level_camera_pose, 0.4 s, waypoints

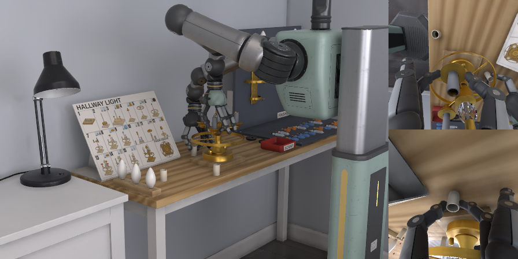R -2 593 2245, -2 97 -25, 84 15 52, 19, tips 0 -20 144, 23 92 138, 0 17 146, -23 91 139. L 76 468 2071, 0 100 1, -78 -1 62, 44, tips 0 31 145, 23 -84 143, 0 -31 146, -23 -79 145. Base. Camera 630, 0 23 97, 100 0 0
R499648811498597475584515552019t500500500i500500500m500500500r500500500 L519617768500600501422499562044t500500500i500500500m500500500r500500500 B500500500

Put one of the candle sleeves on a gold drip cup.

R500644812498597475585515551005t500509497i500493504m500486495r500499501 L519617768500600501422499562031t500499500i500499500m500501500r500501500
